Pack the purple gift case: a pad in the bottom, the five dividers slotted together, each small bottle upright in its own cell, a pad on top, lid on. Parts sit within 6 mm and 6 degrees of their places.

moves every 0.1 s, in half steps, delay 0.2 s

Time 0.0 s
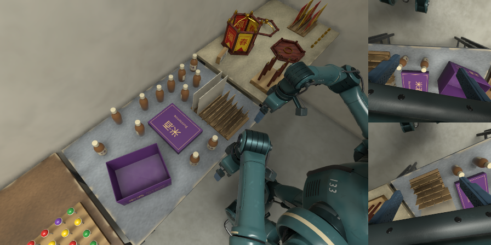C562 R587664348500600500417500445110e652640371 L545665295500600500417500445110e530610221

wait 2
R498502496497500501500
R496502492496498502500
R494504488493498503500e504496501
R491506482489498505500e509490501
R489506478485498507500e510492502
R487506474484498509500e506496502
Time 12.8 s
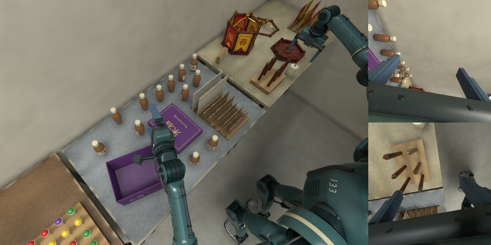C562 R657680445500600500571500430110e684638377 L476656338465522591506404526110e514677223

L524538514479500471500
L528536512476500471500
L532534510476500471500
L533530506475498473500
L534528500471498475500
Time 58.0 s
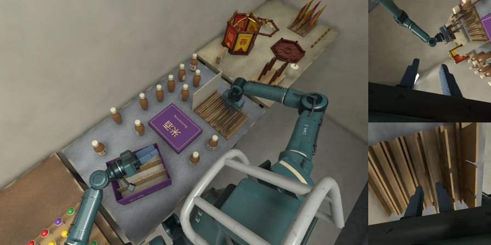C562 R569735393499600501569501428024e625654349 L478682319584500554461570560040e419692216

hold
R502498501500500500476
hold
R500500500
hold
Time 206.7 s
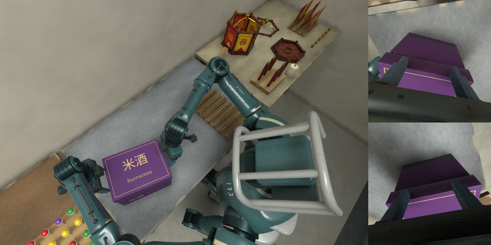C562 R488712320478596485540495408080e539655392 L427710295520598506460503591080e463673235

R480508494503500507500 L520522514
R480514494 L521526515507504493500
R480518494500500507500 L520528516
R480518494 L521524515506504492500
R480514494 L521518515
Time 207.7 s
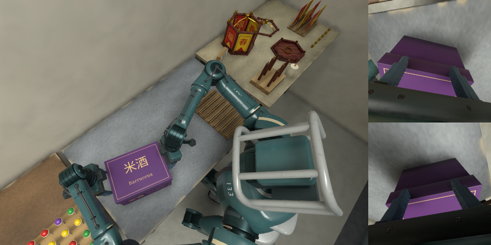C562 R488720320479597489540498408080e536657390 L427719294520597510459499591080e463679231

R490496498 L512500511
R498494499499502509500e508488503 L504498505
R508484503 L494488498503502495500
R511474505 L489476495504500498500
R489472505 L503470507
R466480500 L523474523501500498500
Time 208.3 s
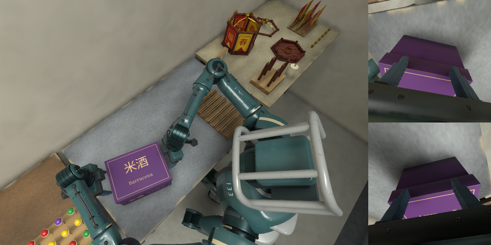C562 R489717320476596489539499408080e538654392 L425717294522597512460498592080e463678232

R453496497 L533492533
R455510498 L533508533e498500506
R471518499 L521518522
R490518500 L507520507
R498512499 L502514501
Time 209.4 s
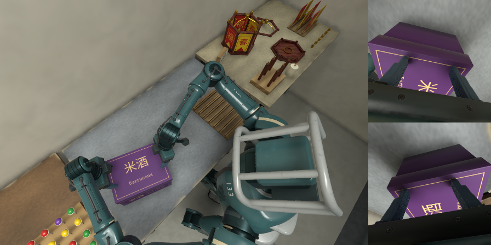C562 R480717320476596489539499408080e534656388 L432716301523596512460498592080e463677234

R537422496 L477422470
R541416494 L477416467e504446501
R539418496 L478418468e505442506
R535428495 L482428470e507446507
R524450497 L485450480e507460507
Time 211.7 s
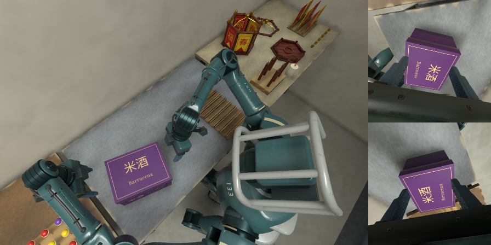C562 R494688318475596489539499408080e544642390 L424688289523596513460497592080e465659235

hold
hold
hold
hold
hold
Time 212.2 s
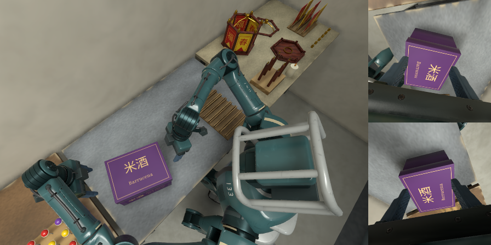C562 R494688318475596489539499408080e544642390 L424688289523596513460497592080e465659235

done
